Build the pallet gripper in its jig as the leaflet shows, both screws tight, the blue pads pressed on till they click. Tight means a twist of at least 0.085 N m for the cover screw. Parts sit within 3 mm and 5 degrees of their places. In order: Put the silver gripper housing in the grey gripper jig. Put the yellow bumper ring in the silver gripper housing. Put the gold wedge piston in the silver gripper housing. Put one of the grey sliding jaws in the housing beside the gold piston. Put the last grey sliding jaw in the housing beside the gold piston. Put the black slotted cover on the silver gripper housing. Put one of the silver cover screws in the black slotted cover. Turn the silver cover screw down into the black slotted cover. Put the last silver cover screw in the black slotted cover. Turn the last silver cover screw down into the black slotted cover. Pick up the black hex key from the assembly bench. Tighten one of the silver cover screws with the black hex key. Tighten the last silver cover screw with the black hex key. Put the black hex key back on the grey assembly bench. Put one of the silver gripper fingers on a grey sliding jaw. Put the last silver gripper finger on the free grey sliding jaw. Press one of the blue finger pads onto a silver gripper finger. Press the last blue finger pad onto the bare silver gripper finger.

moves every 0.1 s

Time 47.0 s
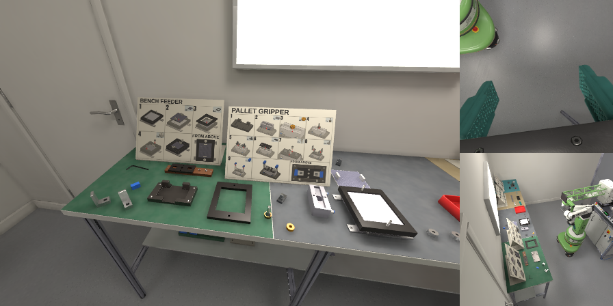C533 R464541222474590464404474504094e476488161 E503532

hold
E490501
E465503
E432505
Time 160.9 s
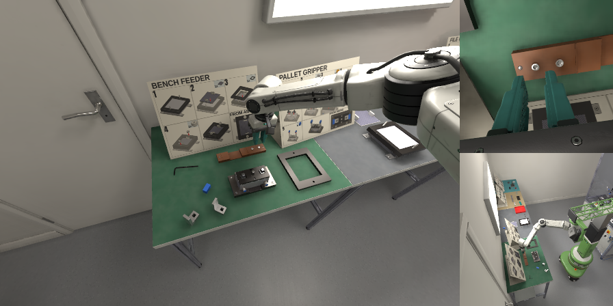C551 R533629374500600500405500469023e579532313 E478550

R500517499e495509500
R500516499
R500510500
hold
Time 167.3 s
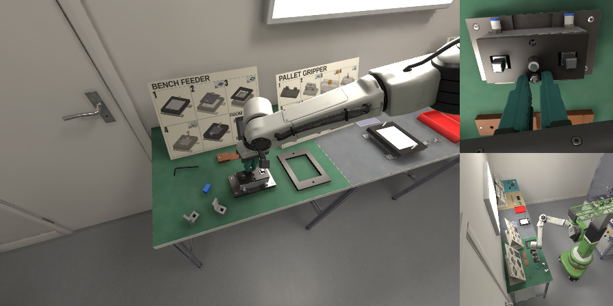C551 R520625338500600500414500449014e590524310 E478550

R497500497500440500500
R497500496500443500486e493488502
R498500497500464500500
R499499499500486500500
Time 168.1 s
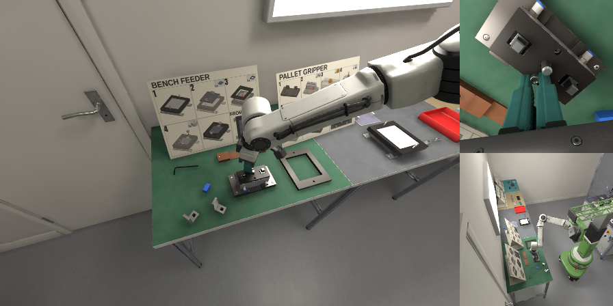C551 R519624337500600500462500407009e588520311 E478550

R502500502500525500500
R503500503500547500500e504505499
R504499503500558500500
R504499503500560499500e507508498
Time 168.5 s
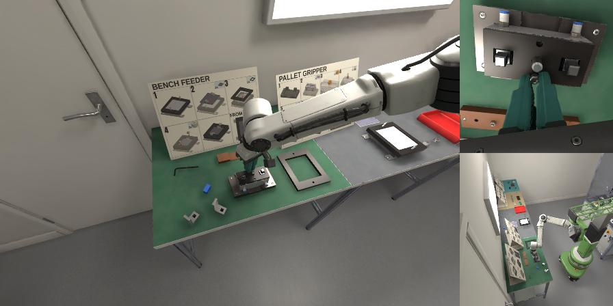C551 R520625338500600500413500451009e590524310 E478550

R505499502500561499500e506508498
R505499501500561500500e508508497
R505499499500561500500e508508497
R504499499500557500515e507506497
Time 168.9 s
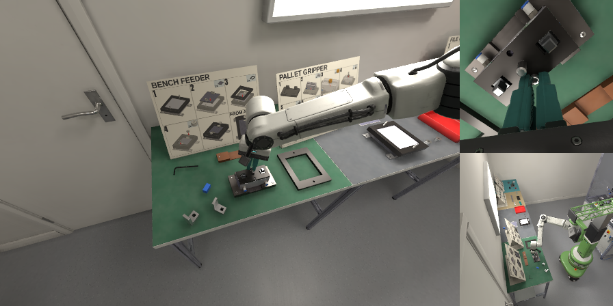C551 R522624338500600500407500537009e593526309 E478550

R503499499500536500505
hold
hold
R500499500500500500500
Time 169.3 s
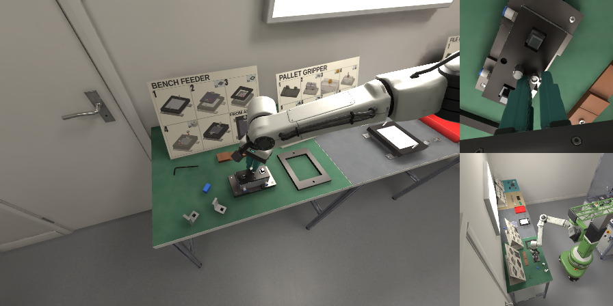C551 R523624338500600500417500556014e594527308 E478550

hold
hold
hold
R498500500500475500500
R496500501500450500500e493494503
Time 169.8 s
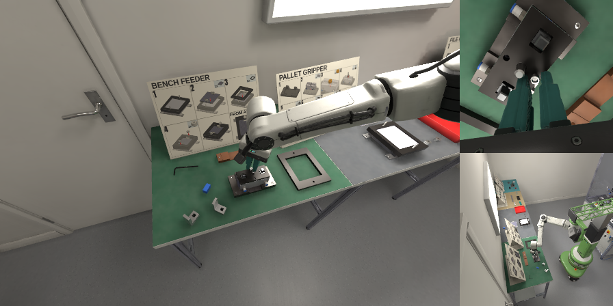C551 R522624338500600500406500535014e594527308 E478550

R495500501501440500500e491490504
R496499500500440500500e492491504
R496499499500440500500e491491503
R496500498500439500500e491490503
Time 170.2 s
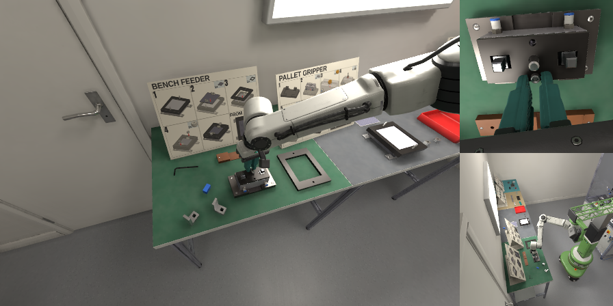C551 R520624338500600500414500450014e590524310 E478550

R496500496500439500500e494493502
R498499496500444500486e496494501
R499499498500464500500e497495501
R499500499500486500500
